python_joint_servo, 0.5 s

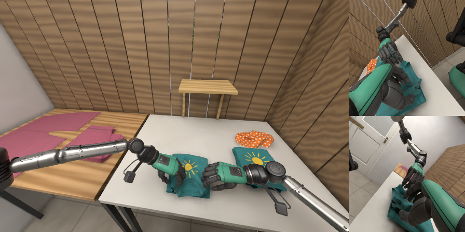R joints 22 50 -35 104 116 -59 -78, 389 -82 865, -1 53 -85, 0 85 53, 30, tips 15 25 124, 21 69 125, 4 69 125, -13 70 122, -27 72 109. L joints 73 57 -89 113 106 -43 -51, 386 66 862, -1 -15 -99, 0 99 -15, 30, tips 15 -24 124, 21 -69 125, 4 -69 125, -12 -70 121, -28 -72 109. Torso joints 269. Base. Camera 135 14 1344, 83 13 -54, 15 -99 -1
right.servo_j([0.390, 0.874, -0.613, 1.821, 2.029, -1.027, -1.363])
right.gripper.move(0.030)
right.move_thumb(0.015, 0.025, 0.124)
right.move_index(0.021, 0.069, 0.125)
right.move_middle(0.004, 0.069, 0.125)
right.move_ring(-0.013, 0.070, 0.122)
right.move_little(-0.027, 0.072, 0.109)
left.servo_j([1.266, 1.001, -1.554, 1.969, 1.845, -0.751, -0.886])
left.gripper.move(0.030)
left.move_thumb(0.015, -0.024, 0.124)
left.move_index(0.021, -0.069, 0.125)
left.move_middle(0.004, -0.069, 0.125)
left.move_ring(-0.012, -0.070, 0.121)
left.move_little(-0.028, -0.072, 0.109)
torso.move(0.269)
base.move(0.000, 0.000, 0.000)

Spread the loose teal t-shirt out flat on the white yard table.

right.servo_j([0.386, 0.863, -0.615, 1.813, 2.029, -1.026, -1.372])
right.move_middle(0.004, 0.070, 0.125)
right.move_ring(-0.013, 0.069, 0.122)
left.servo_j([1.261, 0.994, -1.560, 1.963, 1.831, -0.749, -0.879])
left.gripper.move(0.029)
left.move_middle(0.004, -0.070, 0.125)
left.move_little(-0.028, -0.073, 0.109)
